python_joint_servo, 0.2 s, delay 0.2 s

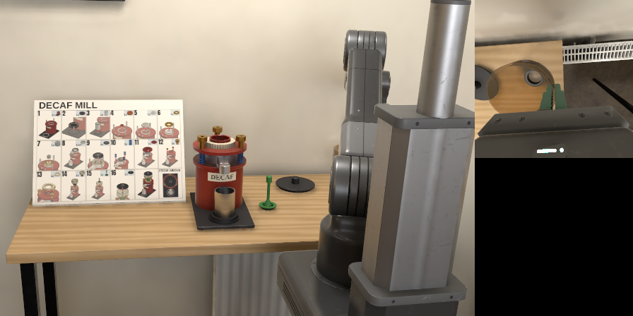R joints 20 68 36 0 76 -19, 713 -307 101, 0 0 -100, -1 -100 0, 4. Torso joints 491. Base. Camera -926 435 652, 93 -18 -32, -18 -98 3
arm.servo_j([0.349, 1.180, 0.635, -0.001, 1.323, -0.339])
arm.gripper.move(0.004)
torso.move(0.491)
base.move(0.000, 0.000, 0.000)

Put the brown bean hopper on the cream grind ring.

arm.servo_j([0.320, 1.097, 0.699, -0.003, 1.340, -0.310])
arm.gripper.move(0.000)
